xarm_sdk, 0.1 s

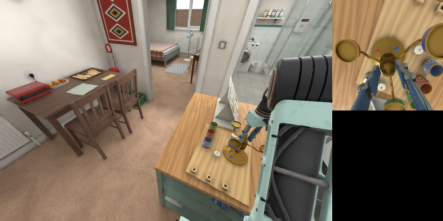R 556 -52 977, 0 0 -100, -53 85 0, 39. Base. Camera -2 171 1508, 71 33 -63, 42 -91 0
arm.set_servo_cartesian([555.8, -52.1, 977.1, -179.8, -0.2, -147.9])
arm.set_gripper_position(243)
base.move(0.0, 0.0, 0.0)

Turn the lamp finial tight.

arm.set_servo_cartesian([556.7, -51.7, 977.1, -179.8, -0.2, -119.4])
base.move(-0.1, -0.1, 0.0)
